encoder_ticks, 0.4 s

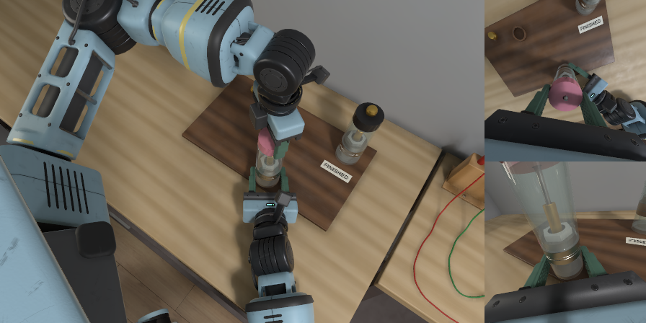R joints 80 -6 -79 78 -150 22 22, 486 296 37, 33 91 -27, 94 -34 0, 57. L joints -35 125 73 104 107 -93 -132, 487 299 182, 0 0 -100, 1 -100 0, 57. Torso joints 403. Base. Camera 310 -16 774, 16 43 -89, 94 -33 1
2963,1981,1154,2935,336,2301,2300,57,1650,3474,2884,3235,3266,995,549,57,403,0,0,2048

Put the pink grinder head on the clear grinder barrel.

2963,1982,1155,2935,337,2299,2300,46,1644,3474,2879,3240,3260,1005,552,43,403,0,0,2048
